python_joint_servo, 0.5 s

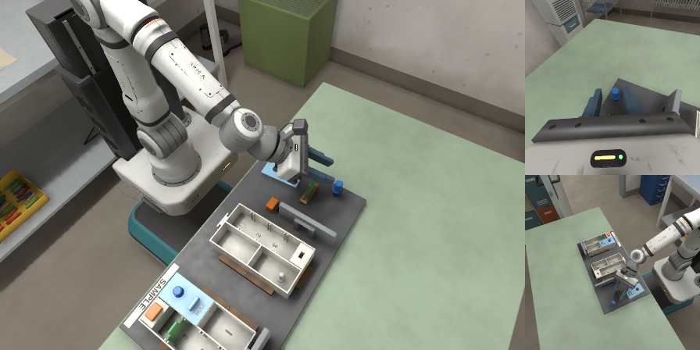R joints 1 -6 129 -104 -28 -94, 541 93 107, 69 44 -57, 54 -84 0, 38. Torso joints 248. Camera 691 -312 722, -36 42 -83, 80 60 -4
arm.servo_j([0.020, -0.108, 2.244, -1.822, -0.492, -1.648])
arm.gripper.move(0.038)
torso.move(0.248)

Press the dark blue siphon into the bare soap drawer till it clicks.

arm.servo_j([-0.007, 0.001, 2.252, -1.586, -0.455, -1.895])
arm.gripper.move(0.030)
